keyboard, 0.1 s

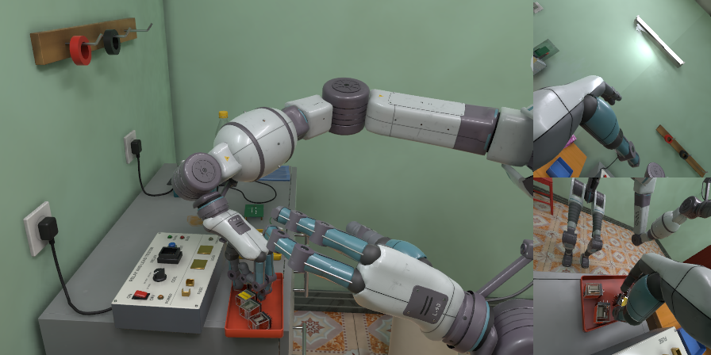R -38 566 804, 0 100 0, 79 0 -62, 23, tips 22 27 153, 22 88 155, 8 54 93. L 67 267 497, -61 -10 79, 71 39 59, 119, tips 21 13 152, 30 -130 154, 6 -130 154. Camera 1405, 0 37 93, 100 1 0

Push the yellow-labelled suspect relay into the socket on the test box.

R> f3 x1
